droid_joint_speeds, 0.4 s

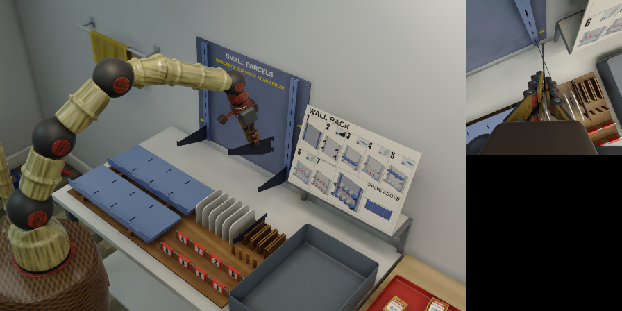R joints -10 28 17 69 -2 45 7, 807 136 314, 34 4 -94, 7 -100 -2, 3. Torso joints 258. Camera 93 -1260 1425, 33 73 -60, 91 -41 1

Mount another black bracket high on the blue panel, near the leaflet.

[-0.09, 0.40, -0.20, -0.48, -0.07, 0.31, 0.24, 1.00, 0.000]
